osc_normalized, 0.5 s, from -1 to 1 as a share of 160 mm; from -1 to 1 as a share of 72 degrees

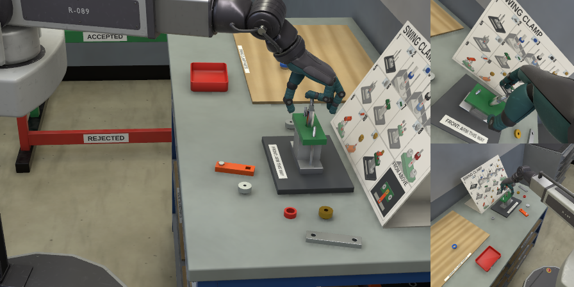R 717 -77 1007, 0 -1 -100, 99 16 0, 70, tips 15 4 122, 23 89 123, 6 90 123, -8 32 78, -18 32 70. Camera 589 -1377 1661, -5 86 -50, 100 7 3

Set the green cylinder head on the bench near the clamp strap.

[0.005, 0.002, -0.245, 0.000, 0.000, 0.000, -0.50, -0.003, -0.064, 0.003, 0.005, 0.045, -0.002, 0.000, 0.026, 0.003, 0.000, -0.003, 0.011, -0.004, -0.001, 0.011]
